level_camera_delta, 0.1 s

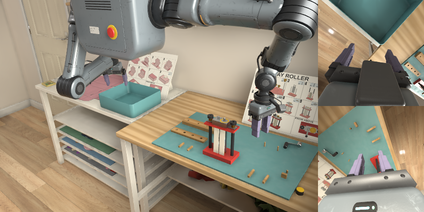R 343 583 950, -1 100 0, -84 -1 -54, 42. L -273 557 1511, 7 97 25, 98 -2 -19, 94. Base. Camera 783, -3 43 90, 100 7 0

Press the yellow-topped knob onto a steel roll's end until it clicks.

R532530467500492499500 L500500500500500500500 B500500500
